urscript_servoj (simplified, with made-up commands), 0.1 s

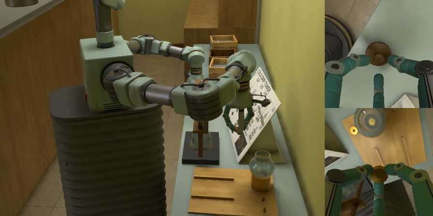R joints 105 63 -96 115 -119 115 -2, 427 -331 241, 0 0 -100, -96 -26 0, 23, tips 0 -20 146, 17 10 146, -17 10 146. L joints 69 54 -80 100 -136 103 58, 483 320 64, 0 0 -100, 71 71 0, 34, tips 0 25 146, 21 -13 146, -22 -13 147. Torso joints 324. Base. Camera -118 -1537 933, 20 88 -42, 97 -24 -4
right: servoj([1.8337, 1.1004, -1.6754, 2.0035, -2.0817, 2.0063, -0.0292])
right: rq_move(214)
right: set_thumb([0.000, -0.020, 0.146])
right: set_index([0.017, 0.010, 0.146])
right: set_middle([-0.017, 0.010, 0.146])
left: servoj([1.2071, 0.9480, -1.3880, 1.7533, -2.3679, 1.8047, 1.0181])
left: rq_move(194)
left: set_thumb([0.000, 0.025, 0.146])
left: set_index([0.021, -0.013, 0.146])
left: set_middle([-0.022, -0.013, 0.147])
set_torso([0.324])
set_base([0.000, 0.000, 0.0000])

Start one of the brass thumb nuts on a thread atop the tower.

right: servoj([1.8678, 1.0527, -1.6758, 2.0155, -2.0446, 2.0108, -0.2073])
right: rq_move(241)
right: set_thumb([0.000, -0.008, 0.140])
right: set_index([0.001, 0.000, 0.137])
right: set_middle([-0.001, 0.002, 0.138])
left: set_middle([-0.022, -0.013, 0.146])
